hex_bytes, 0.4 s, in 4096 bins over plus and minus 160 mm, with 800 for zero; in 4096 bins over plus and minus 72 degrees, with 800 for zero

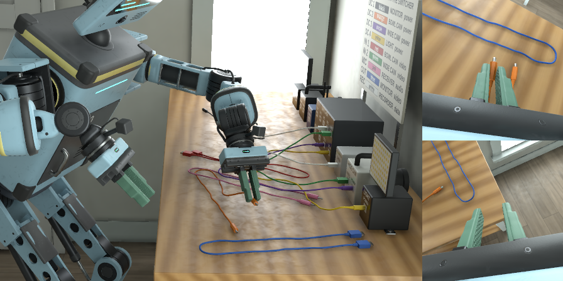R -113 526 1158, 70 71 -12, -17 0 -98, 30. L 123 610 1364, 22 69 -69, -95 -2 -32, 11. Base. Camera 679, 1 33 94, 100 -4 0

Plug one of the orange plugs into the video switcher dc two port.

800800800800800800B979BA69C30A880800782FFF800800800
